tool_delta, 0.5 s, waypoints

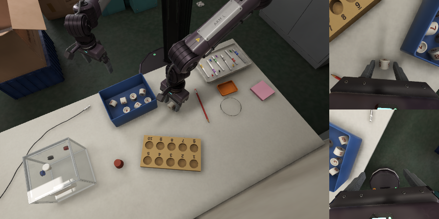R -306 651 531, 0 100 0, -87 0 49, 110. L 11 721 367, -9 99 -10, -71 0 70, 52. Camera 745, -3 90 43, 100 3 0

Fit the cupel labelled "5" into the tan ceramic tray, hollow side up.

R500500500500500500500 L489502499499537500500
